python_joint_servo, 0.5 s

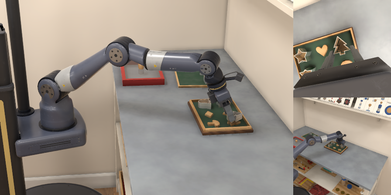R joints 44 62 22 12 75 -32, 611 -472 53, 39 -10 -91, -24 -97 1, 53. Torso joints 360. Base. Camera -252 -1839 856, 33 84 -42, 93 -36 1
arm.servo_j([0.771, 1.082, 0.384, 0.208, 1.314, -0.551])
arm.gripper.move(0.053)
torso.move(0.360)
base.move(0.000, 0.000, 0.000)

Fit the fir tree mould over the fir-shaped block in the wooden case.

arm.servo_j([0.773, 1.085, 0.409, 0.216, 1.289, -0.550])
arm.gripper.move(0.043)
